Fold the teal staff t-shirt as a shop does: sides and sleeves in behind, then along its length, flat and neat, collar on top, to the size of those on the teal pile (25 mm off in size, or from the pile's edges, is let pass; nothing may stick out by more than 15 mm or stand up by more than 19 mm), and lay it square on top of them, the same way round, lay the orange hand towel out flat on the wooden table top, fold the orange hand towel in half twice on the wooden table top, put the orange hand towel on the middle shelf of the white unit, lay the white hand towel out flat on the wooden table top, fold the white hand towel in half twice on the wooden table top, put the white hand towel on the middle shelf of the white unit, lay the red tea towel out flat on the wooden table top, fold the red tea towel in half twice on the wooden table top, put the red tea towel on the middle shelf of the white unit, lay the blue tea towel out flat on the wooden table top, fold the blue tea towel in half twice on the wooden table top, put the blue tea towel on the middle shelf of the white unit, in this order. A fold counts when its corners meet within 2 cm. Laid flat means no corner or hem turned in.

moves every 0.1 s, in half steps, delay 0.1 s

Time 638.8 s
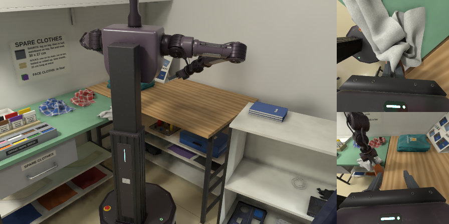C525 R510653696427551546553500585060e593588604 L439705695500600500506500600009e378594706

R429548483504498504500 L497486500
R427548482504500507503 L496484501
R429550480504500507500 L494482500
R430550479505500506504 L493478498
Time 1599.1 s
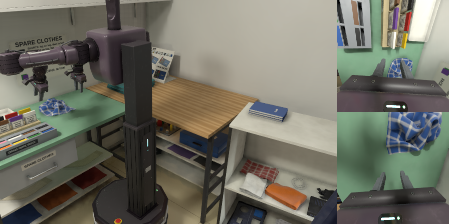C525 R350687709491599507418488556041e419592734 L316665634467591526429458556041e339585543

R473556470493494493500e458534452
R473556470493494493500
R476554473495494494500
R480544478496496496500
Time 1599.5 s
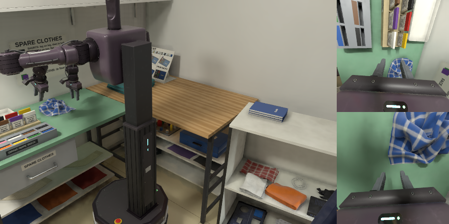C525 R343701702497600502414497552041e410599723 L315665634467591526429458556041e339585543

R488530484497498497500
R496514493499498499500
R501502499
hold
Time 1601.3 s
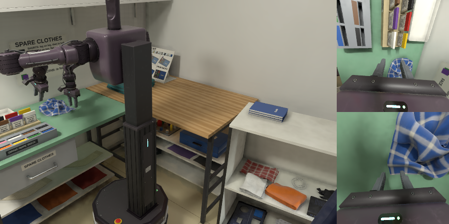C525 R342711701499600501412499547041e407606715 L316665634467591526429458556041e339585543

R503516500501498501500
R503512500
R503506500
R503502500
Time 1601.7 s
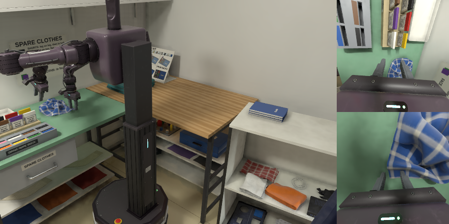C525 R342714701498600501411498546041e407608713 L316665634467591526429458556041e339585543

hold
hold
R501500501499500501495
R500500503499500501489 L503498500
R498500504500500500500
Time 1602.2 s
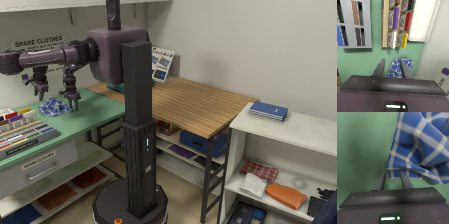C525 R341714701498600501411498546036e407608714 L316665634467591526429458556041e339585543

R498500504500500500489
R498500504
R498500504501500501493
R496500504
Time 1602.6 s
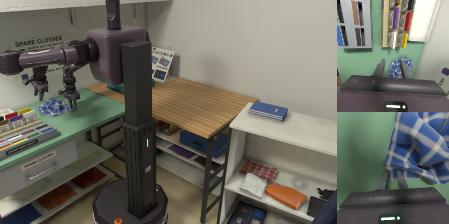C525 R340714702498600501411497546018e406608712 L316665634467591527429458556041e339585543

R497500503501500501495
R497500503
R498500504500500503494
R498500504501500504494
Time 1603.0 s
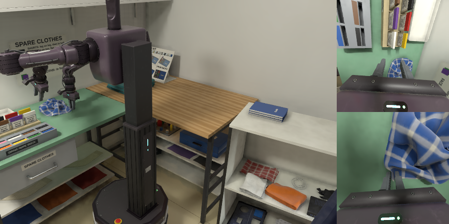C525 R339714703497600502411496546006e406608712 L316665634467591526429458556041e339585543

R500500503
hold
hold
hold
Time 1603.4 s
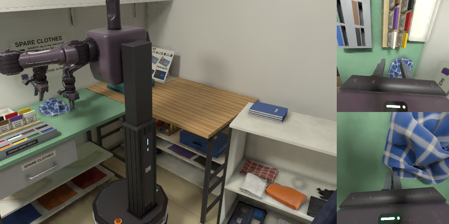C525 R339714703496600502411495546003e406608712 L316665634467591527429458556041e339585543

R501494501
R503486500
R504478499
R507470499
R508468501
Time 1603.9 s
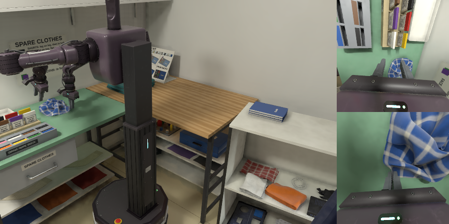C525 R338711703495600502411495546003e407606715 L316665635467591526429458557041e339585543

R507468499
R506474500
R506482500
R504490499
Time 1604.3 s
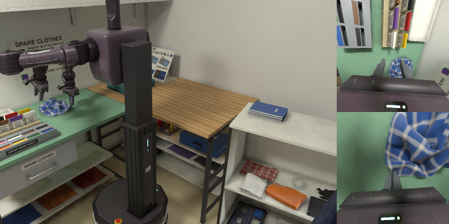C525 R339705703495600502411495546003e407603718 L316665634467591527429458556041e339585543

hold
hold
hold
R504480502503502503500
R504460502502504506500
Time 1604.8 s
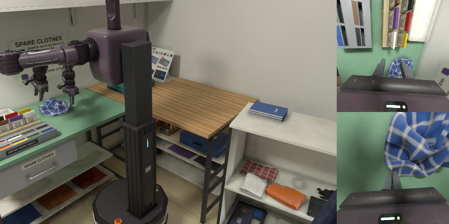C525 R339704703495600503412494546003e408602719 L316665634467591526429458556041e339585543

R507438505505508509500
R510422505506510510500
R511416506506510510500
R514418506506508510500
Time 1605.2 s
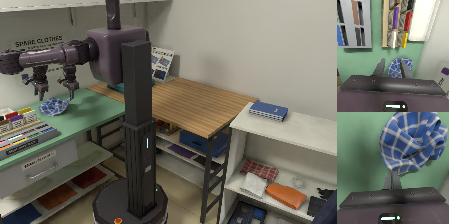C525 R340690704488599507415486551003e413594727 L316665635467591527429458557041e339585543

R515420508506508510500
R514420509508510512500e514448519
R513420512508510512500e513434515
R516420512508510509500e515432511
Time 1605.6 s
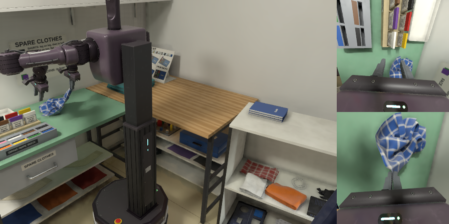C525 R343670706479597515422474556003e418583733 L316665634467591526429458556041e339586543

R519422512508508512500e517428507
R519424512509506513500e524422506
R520424514511502512500e528428505
R523424517512500513500e531432502
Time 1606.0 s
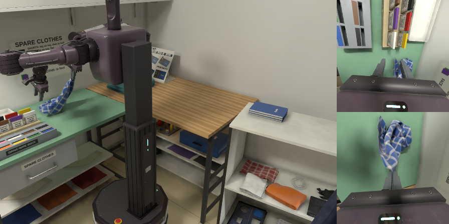C525 R346655708472594522427465558003e423566735 L316665634467591526429458556041e339586543

R524426518510500515500e538442507
R527424521510500515500e542444505
R531426523513500515500e545442500
R533428525513500515500e549448502
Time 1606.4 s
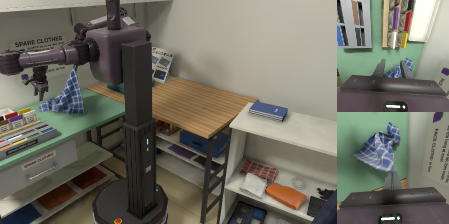C525 R351639713462588530431452554003e433553736 L316665634467591526429458556041e339586543

R533428525510500515500e555448499
R535428528510502515495e560452498
R538428531513502515500e562468504
R539428532513500515500e565478507
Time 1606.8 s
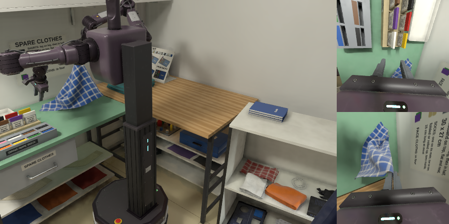C525 R358623718452579538438439550003e447543736 L316665634467591526429458557041e339586543

R541430531513500515500e572470500
R541434531510500515500e575472495
R534446526509500513500
R526462520508500509500
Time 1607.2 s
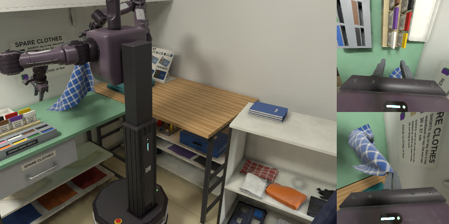C525 R367607726443569545446427543002e463538737 L316665634467591527429458556041e339586543

R515482511
R505494503
hold
hold
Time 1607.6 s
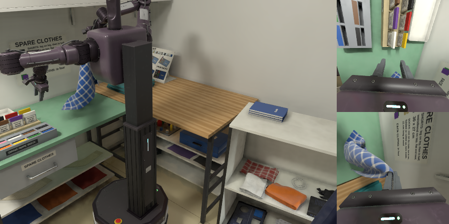C525 R369605727442567546447426542002e466539737 L316665635467591526429458556041e339586543

hold
B499500499
B498502492
B495504482
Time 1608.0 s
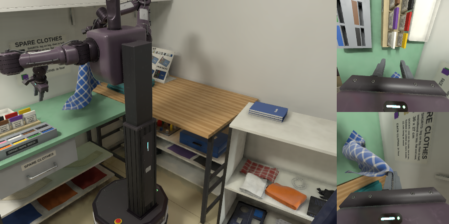C525 R369605727442567546447426542002e467538736 L316665635467591527429458557041e339586544

B491506470
B487508460
B484511450
B482513441
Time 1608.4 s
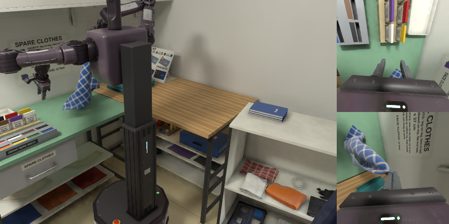C525 R384605730448567553453426548002e482538727 L320665645471591530437458565041e332586551

B481514434
B479515429
B478516425
B478517423
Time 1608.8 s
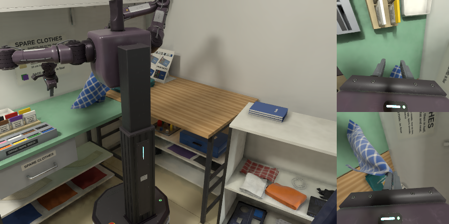C525 R408605730459567562463426556002e506539706 L329665658477591535450458576041e322586567

B478517423
B478517425
B478516428
B480515433
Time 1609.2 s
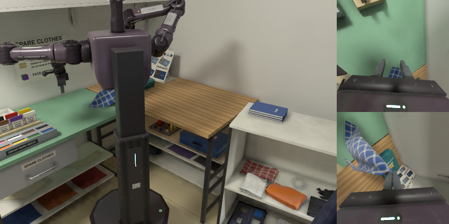C525 R436605724474567569477426563002e526539678 L343665673486591540469458585041e315586585

B482513439
B485511447
B487509457
B490507467
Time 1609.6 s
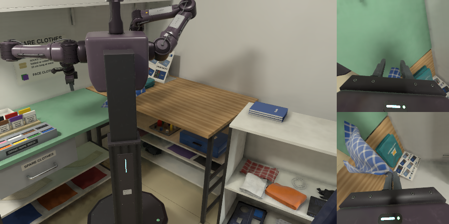C525 R456605715487567573488426566002e537539656 L355665681493591542485458589041e312586599

B493504478
B497502489
B498501494
B497502489
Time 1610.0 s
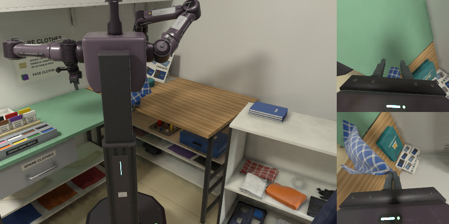C525 R463605712491567574492426567002e539539650 L360665684495591542490458590041e312586603

B494505478
B491507466
B488509456
B486511448
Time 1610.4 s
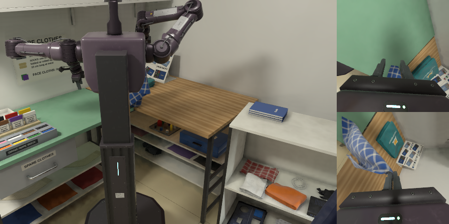C525 R471605707497567574497426567002e542538636 L366665687499591542497458591041e312586611

B484513440
B483514433
B482515428
B481516425
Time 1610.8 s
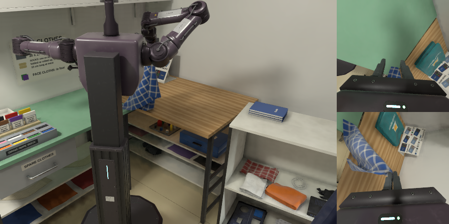C525 R489605692511567573510426566002e546539608 L382665692507591542514458589041e315586630

B480516423
B480516422
B480516423
B481516426
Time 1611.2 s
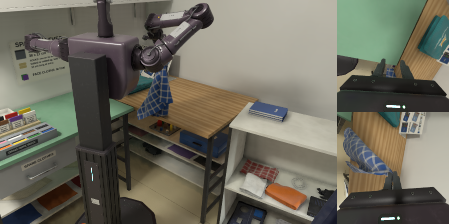C525 R507605669528567568526426562002e542539574 L404665694516591539535458584041e323586650

B482515431
B484513436
B485512443
B487510451
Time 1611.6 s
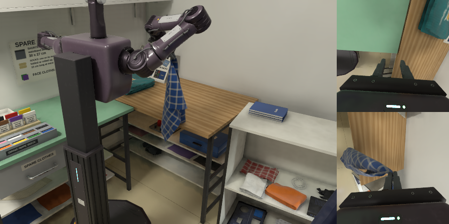C525 R519605644543567560539426555002e533539547 L424665692525591534553458573041e334586665

B490508461
B493506471
B495504481
hold
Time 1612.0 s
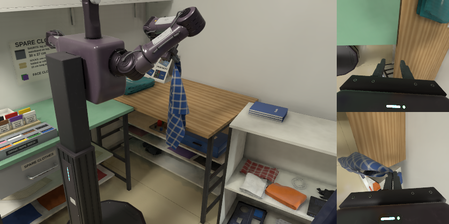C525 R521605633548567556544426551002e527539535 L431665690528591532559458568041e340586671

hold
hold
hold
hold
